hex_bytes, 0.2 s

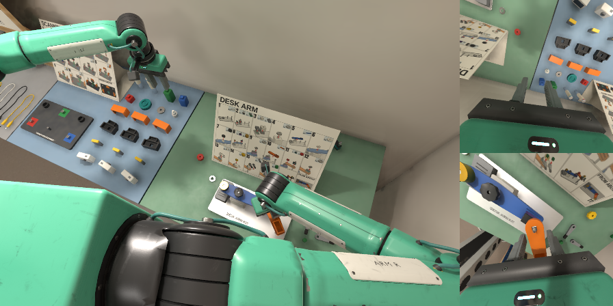R 39 825 183, 0 100 0, 94 0 33, 44. L -310 647 572, 0 100 0, -95 0 30, 37. Base. Camera 968, -10 90 42, 99 11 0

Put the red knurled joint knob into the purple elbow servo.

8198017A58078017F19A6800800800800800800AAF800800800
